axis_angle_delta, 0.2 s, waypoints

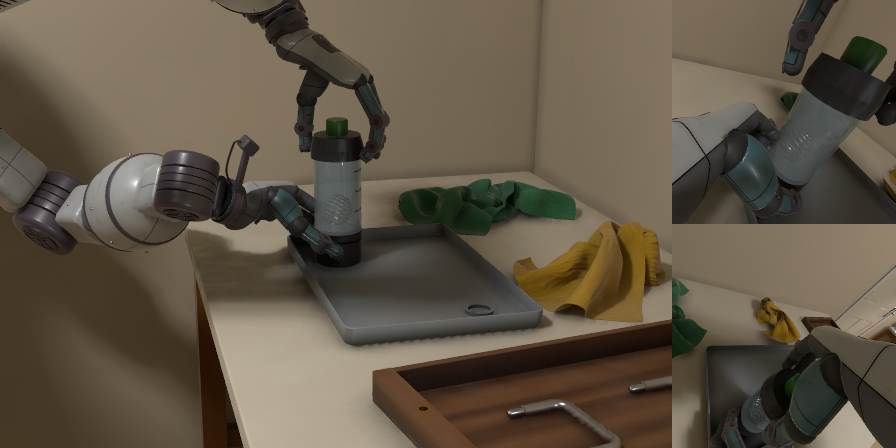R 761 -192 183, -1 0 -100, 60 -80 0, 86, tips 21 5 153, 30 111 154, 6 111 154. L 753 -191 36, 71 -41 -58, -50 -87 0, 62, tips 21 -15 153, 30 -98 154, 5 -98 154. Camera 136 -1519 498, 41 87 -29, 91 -42 0

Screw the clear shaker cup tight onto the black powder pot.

right position: -0.1 -0.1 0.0; rotation: 0.02 -0.01 1.00 28.0; gripper: 8.8; thumb: 0.0 -0.1 0.0; index: 0.0 0.1 0.0; middle: 0.0 0.1 0.0
left position: -0.1 -0.1 0.1; rotation: 0.63 -0.77 0.08 0.1; gripper: 4.8; thumb: 0.3 -3.6 -0.7; index: 0.0 2.2 -0.4; middle: 0.1 1.5 -0.3
